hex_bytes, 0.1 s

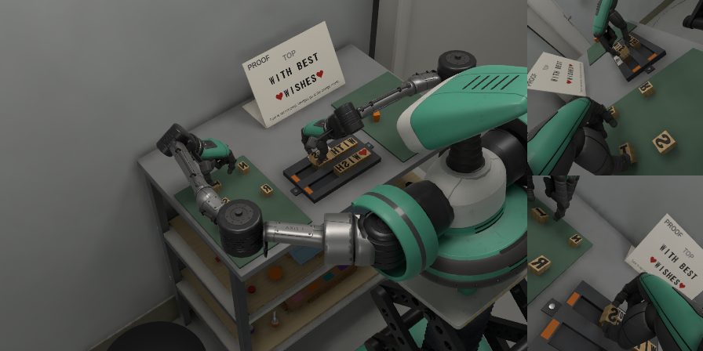R 72 1401 1311, 1 100 -1, -64 1 77, 13, tips 15 27 124, 15 65 125, 7 45 62, -10 42 56, -22 42 51. L -176 1406 1252, 1 100 0, -78 1 -63, 29, tips 15 -16 124, 15 -77 125, 6 -43 74, -10 -40 66, -22 -39 60. Base. Camera 2315, -3 75 66, 100 5 0

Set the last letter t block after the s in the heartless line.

82A80780F80980581DFFF8008008008008008008008008008008008008008008007F982A80C807805843B15800800800800800800800800800800800800800800800800800800
